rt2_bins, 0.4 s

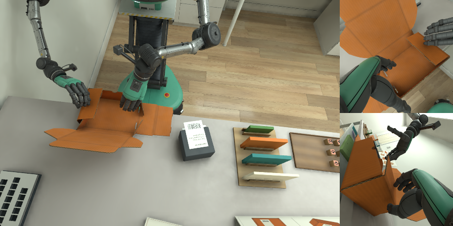R 583 -193 933, 73 39 -56, 3 80 60, 44, tips 15 18 124, 21 77 125, 4 76 125, -12 77 122, -28 79 109. L 536 -2 980, -35 -25 -90, -92 26 28, 96, tips 15 13 123, 21 -105 124, 4 -106 125, -12 -107 121, -28 -103 103. Base. Camera 964 166 1689, -45 1 -89, -9 99 6

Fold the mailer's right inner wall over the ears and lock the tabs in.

0 128 128 128 128 128 128 146 128 128 128 128 128 128 128 128 128 128 128 128 128 128 128 139 147 130 68 88 128 0 128 128 128 128 128 128 128 128 128 128 128 128 128 128 128 128 128 128
